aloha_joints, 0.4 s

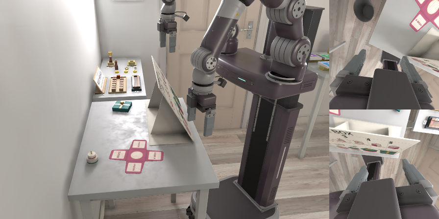R joints 20 -4 16 122 0 46 -19, 321 -281 336, 0 0 -100, -1 -100 0, 94. L joints 3 25 20 105 0 30 -3, 432 207 205, 0 0 -100, 0 -100 0, 94. Torso joints 793. Base. Camera 855 838 663, -37 -80 -47, -91 42 1
[0.049, 0.442, 0.349, 1.830, -0.002, 0.521, -0.048, 1.00, 0.344, -0.077, 0.282, 2.132, 0.004, 0.800, -0.339, 1.00, 0.793, 0.000, 0.000, 0.000]

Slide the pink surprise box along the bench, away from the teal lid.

[0.051, 0.429, 0.353, 1.844, -0.001, 0.513, -0.051, 1.00, 0.347, -0.092, 0.281, 2.145, 0.005, 0.800, -0.342, 1.00, 0.793, 0.086, -0.022, -0.003]
